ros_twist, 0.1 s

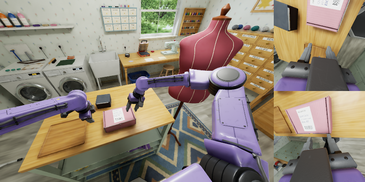R 497 -135 167, 2 35 -94, -4 -94 -35, 51. L 532 121 165, 24 -1 -97, -97 4 -24, 50. Base. Camera 117 -31 663, 71 -27 -65, -36 -93 0

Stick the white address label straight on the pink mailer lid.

right_twist: {linear: {x: -0.026, y: -0.115, z: 0.060}, angular: {x: 0.00, y: 0.00, z: 0.00}}
right_gripper: {position: 0.060}
left_twist: {linear: {x: 0.000, y: 0.000, z: 0.000}, angular: {x: 0.00, y: 0.00, z: 0.00}}
left_gripper: {position: 0.050}
cmd_vel: {linear: {x: 0.000, y: 0.000}, angular: {z: 0.00}}
